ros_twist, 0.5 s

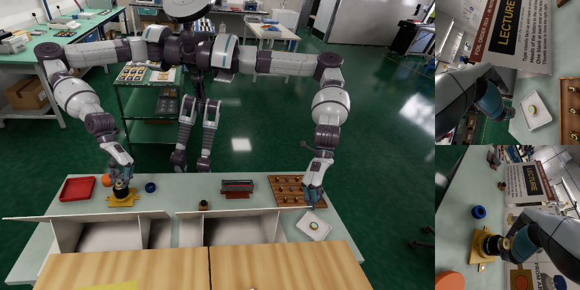R 726 -85 104, 45 -7 -89, 15 99 0, 16, tips 21 32 153, 23 82 155, 8 55 93. L 622 696 152, 22 40 -89, -88 48 -1, 26, tips 21 -26 153, 22 -90 154, 8 -54 93. Camera 1249 416 826, -77 -15 -62, -24 97 7

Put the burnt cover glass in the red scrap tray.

right_twist: {linear: {x: 0.000, y: 0.000, z: 0.000}, angular: {x: 0.00, y: 0.00, z: 0.00}}
right_gripper: {position: 0.000}
right_thumb: {thumb_x: 0.000, thumb_y: 0.012, thumb_z: -0.002}
right_index: {index_x: 0.001, index_y: -0.010, index_z: -0.001}
right_middle: {middle_x: 0.000, middle_y: -0.001, middle_z: -0.014}
left_twist: {linear: {x: 0.000, y: 0.000, z: 0.000}, angular: {x: 0.00, y: 0.00, z: 0.00}}
left_gripper: {position: 0.026}
left_thumb: {thumb_x: 0.000, thumb_y: 0.000, thumb_z: 0.000}
left_index: {index_x: 0.000, index_y: 0.000, index_z: 0.000}
left_middle: {middle_x: 0.000, middle_y: 0.000, middle_z: 0.000}
